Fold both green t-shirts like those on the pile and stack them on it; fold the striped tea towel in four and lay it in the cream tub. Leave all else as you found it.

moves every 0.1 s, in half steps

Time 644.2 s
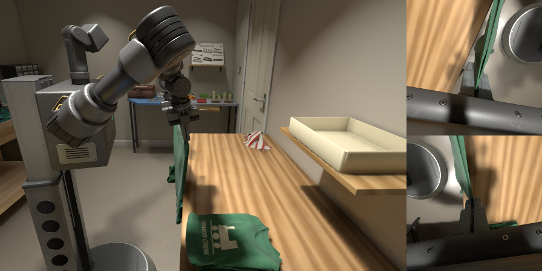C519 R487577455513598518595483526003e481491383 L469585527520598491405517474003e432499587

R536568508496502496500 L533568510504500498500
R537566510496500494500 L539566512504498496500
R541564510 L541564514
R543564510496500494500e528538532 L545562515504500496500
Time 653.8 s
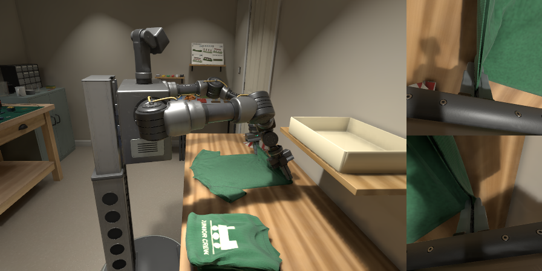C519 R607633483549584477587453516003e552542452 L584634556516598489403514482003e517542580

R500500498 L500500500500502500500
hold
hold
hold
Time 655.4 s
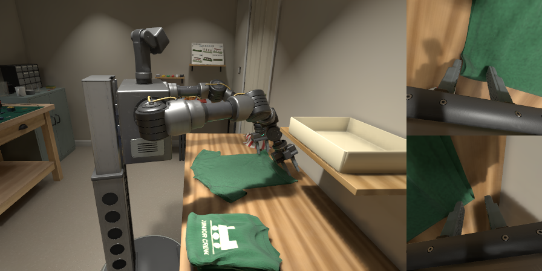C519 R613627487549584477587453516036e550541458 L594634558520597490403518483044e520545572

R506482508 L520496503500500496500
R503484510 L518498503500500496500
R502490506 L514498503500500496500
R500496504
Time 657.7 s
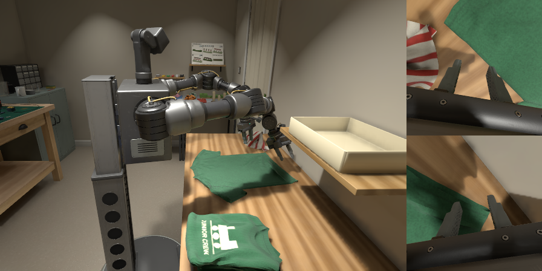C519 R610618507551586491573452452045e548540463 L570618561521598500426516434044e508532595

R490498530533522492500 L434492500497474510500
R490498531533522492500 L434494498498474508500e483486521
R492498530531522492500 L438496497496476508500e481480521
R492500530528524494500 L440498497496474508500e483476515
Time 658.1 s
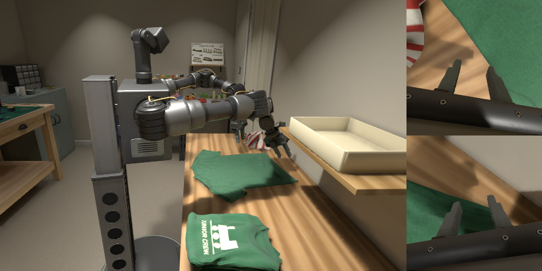C519 R609617512555584501562460433045e550540458 L558617561516599501438511423044e505530600

R490502530526528495500 L440502497496470508500e487486511
R490504531524532497500 L440504493498466508500e489492511
R492506532522532497500 L440508491498464508500e491494510
R490510531522532497500 L443510487498464508500e494490506
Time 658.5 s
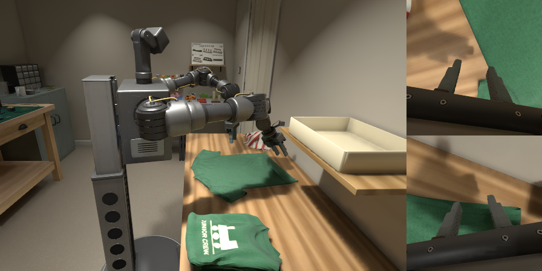C519 R607618518557582503546471416045e549543461 L547617560511599502455506411044e502527602

R490514531522532497500 L443514485498466508500e496492504
R490516531522532499500 L443516483496466508500e498500502
R492518534522532499500 L445520481496466508500
R492520534522532499500 L445524481498464508500
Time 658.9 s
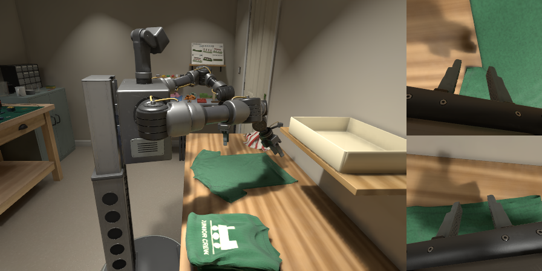C519 R605621524558581503527484405045e546548467 L536620557506600501476503403044e502527603

R490522533522532497500 L445526477498464508500
R490524533522532497500 L445526475498464508500
R490522531522532497500 L449526475496468508500
R495516520514522499500 L465518484498478504500
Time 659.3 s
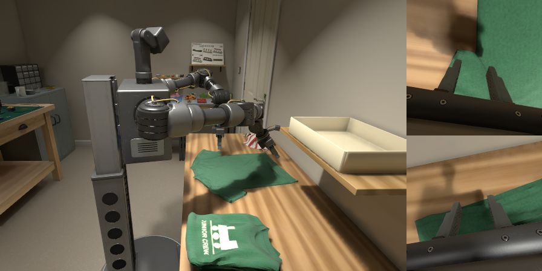C519 R604625530560580502506498400045e541553474 L526625553501600501498501400044e503531603

R497506510
R500500502 L496500498
hold
hold
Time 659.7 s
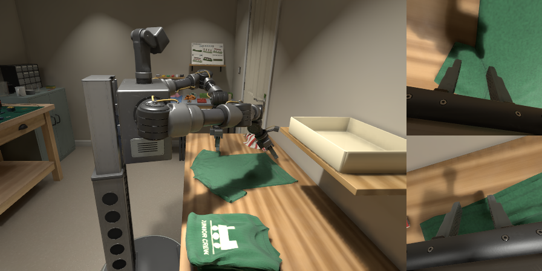C519 R603626532560580501502500400045e539555476 L524626552501600500503500400044e503532603

L500500500
hold
R500498500
R500498500
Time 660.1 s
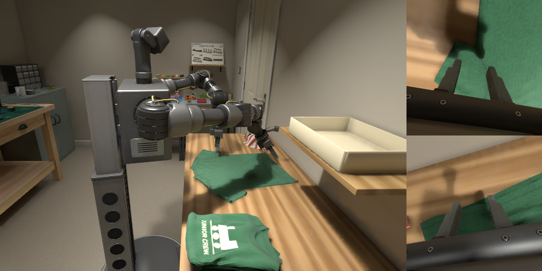C519 R603626532560580501502500400045e539555476 L524626552501600500503500400044e503532603

hold
hold
B500500501
B500500511
B500500529
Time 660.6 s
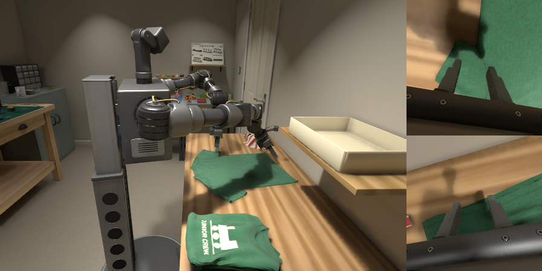C519 R603626534560580503504500400045e539554477 L523626553500600500504500400044e502532604

R498500504 L498500502 B500500547
R496498508 B500500556
B500500553
B500500540
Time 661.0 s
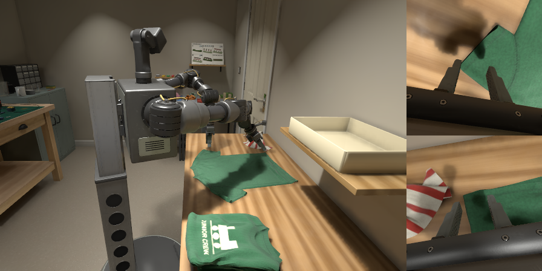C519 R591626560559580511519500402045e538554493 L510626567501600500519500402044e483532613

B500500519
R504500492502500500500
hold
L502500498
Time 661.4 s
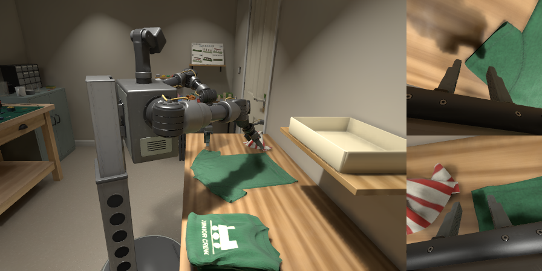C519 R591626562559580513520501402045e538554496 L509626568500600500521500402044e479533614

R498500502
hold
hold
hold
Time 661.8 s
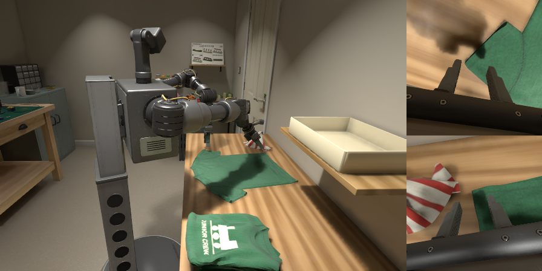C519 R591626562559580513520501402045e538554496 L509626568500600500521500402044e479533614

R502512498 L500512500
R504522500 L500526500
R506532500 L500536500
R508532500 L502536500
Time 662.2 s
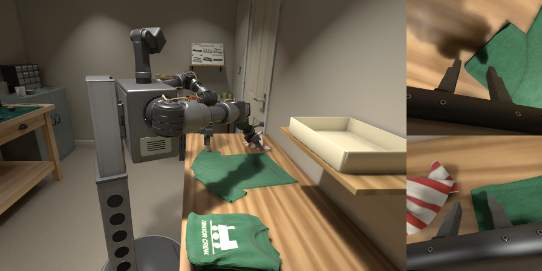C519 R591629563559580513520501402045e537557496 L509630568500600500521500402044e480536614

R508534498 L500534500
R508530498 L500532500
R504520498 L500522500
L500510500
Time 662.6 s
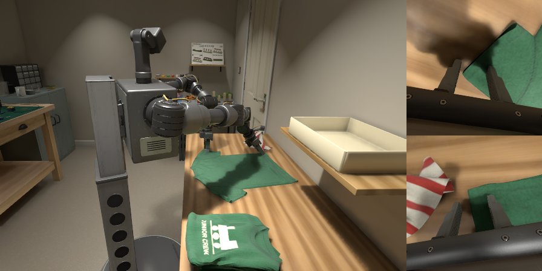C519 R593635562559580513521501402045e536561497 L509636568500600500521500402044e481540614

R500500500 L500500500500500500500
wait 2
L500500500
R500500500
R502502500 L500502498
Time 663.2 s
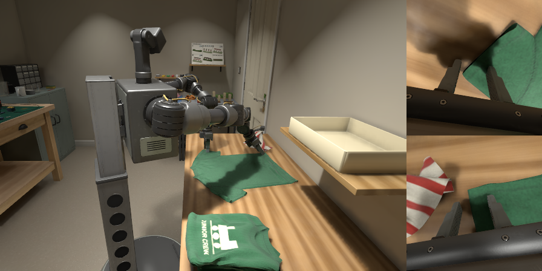C519 R593635562559580513520501402045e536561497 L509636568500600500521500402044e481540614

L500504498
R502504500 L500506500
L500508500
R502504500 L500508500
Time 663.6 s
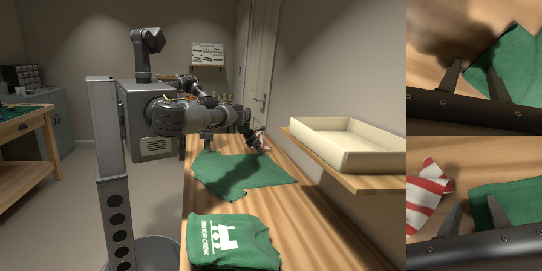C519 R593635562559580513520501402045e535561497 L509637568500600500521500402044e481541614

R502502500498500500494 L500508500500500500495
R504504498 L500508498
R504504496500500500489 L500508496500500502490
R504504494 L500506494
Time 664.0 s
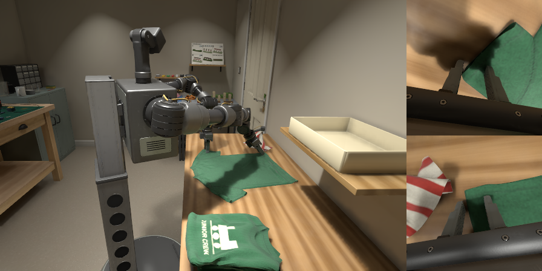C519 R593636562559580512521500402033e534562498 L509637567501600499521499402034e481541614

R504504494500500500495 L500506496502500502493
R504504494 L500506494
R502506494500500502494 L500506494502500500495
R504506492 L500506494
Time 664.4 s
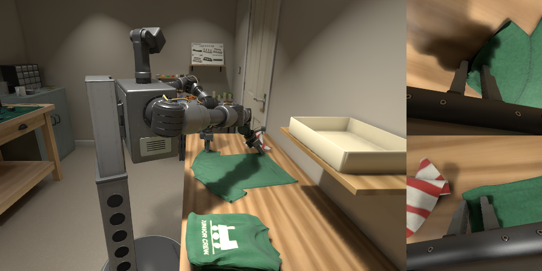C519 R594636561559580512520500402022e536561496 L509637566500600500521500402022e482541613

R504506494500500502494 L500506494500500500494
R504506492 L500506492
R502506494500500500495 L500506494500500502494
R502506492 L502506494
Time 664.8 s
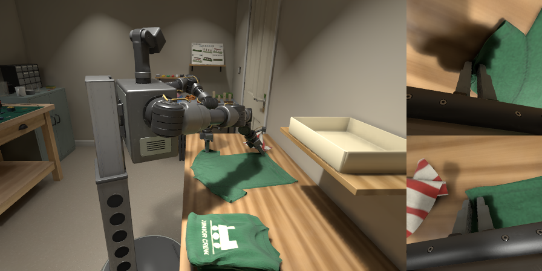C519 R594636560559580512520500402012e538561495 L509637565501600500521499402011e483542612

R504508492500500500497 L502506494502500502497
R504508492 L502506492
R504506492500500502495 L502508494500500500495
R505506490 L502506494
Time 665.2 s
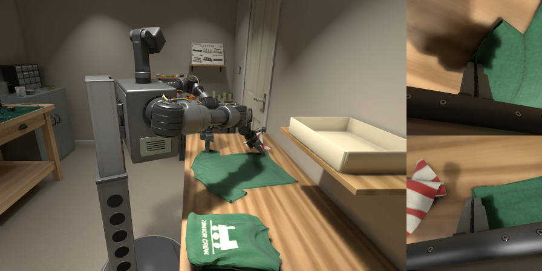C519 R594636559560579513520500402003e539561494 L510637564500600500521500402003e484542611

R504508492 L502506494
hold
R502508496
L500506498
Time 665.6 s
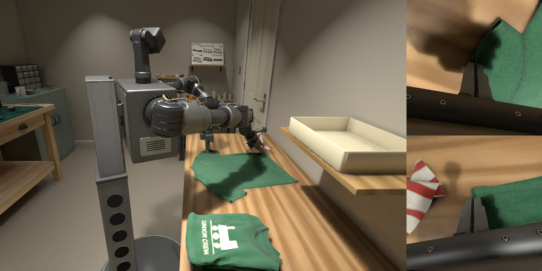C519 R595636558559580513521501402002e540561493 L510637563500600500521500402002e484542611

hold
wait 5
R502500496 L502486494
R502492494498500502500 L503466486
R505484490 L505454478
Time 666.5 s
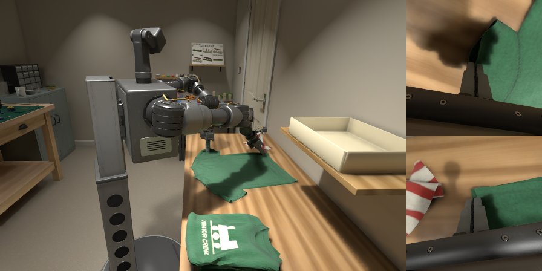C519 R595635558559580512521500402002e541560492 L510635562500600500521500402002e484540610

R503480490 L506452472
R503480488504500500500 L506456466e520452469
R503482488 L508460460e524448461
R505482484506500502500 L511466455e526452457
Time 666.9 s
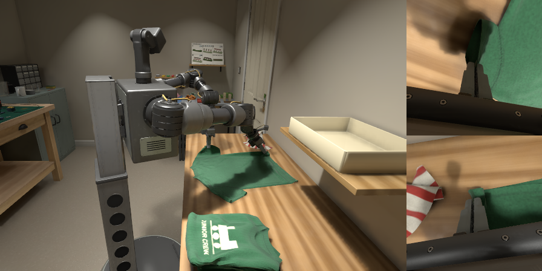C519 R596631555558580514521502402002e544558489 L511626555500600500521500402002e488532606

R505484482506500502500 L511470451e526468457
R503488482508500502500 L511476451502500502500
R503490484508500502500 L511480451
R503492482508500502500 L511482451504500502500
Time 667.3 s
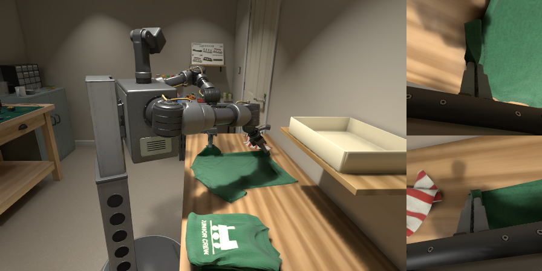C519 R596629552557580518520507402002e550556482 L513621546499600501521501402002e493526597

R505492482510500503500 L511484449506500500500
R503492482510500501500 L511486447508500500500e534472430
R505492482510500501500 L511488445508500500500e530460426
R503494482510500503500 L511490447506500500500e526464423
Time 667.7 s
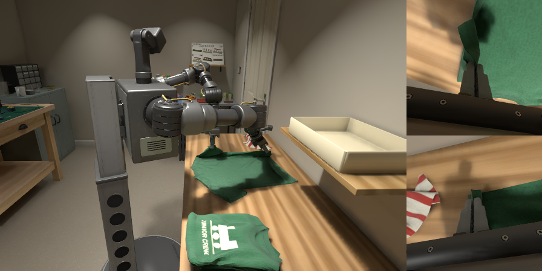C519 R597628549557579522520513403002e555555475 L516619536499600506521506402002e499522585

R503496482510500503500 L511494447506500502500e526482431
R503498482510500503500 L511498447
R503500482508498502500 L511500447
R505500480510500503500 L511504445
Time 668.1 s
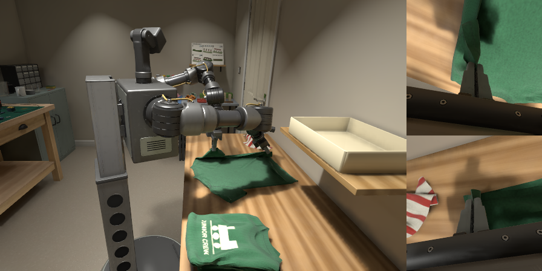C519 R598627546555579527520518404002e559555468 L517618528498600508521508403002e503520573

R503500482510500503500 L511504443
R503502482510500503500 L511508445
R503502482510500503500 L511508445
R503504482510500503500 L511512447
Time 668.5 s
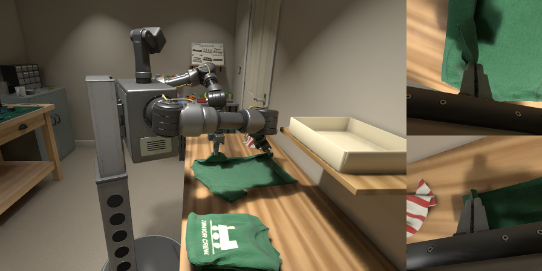C519 R598627542554578532520525405002e562557461 L520620516498600508521508403002e507522564

R503504482510500503500 L511512449
R505506482510500503500 L511516449
R505506482510500501500 L511520449496500498500
R503508482510500501500 L511526449494500498500
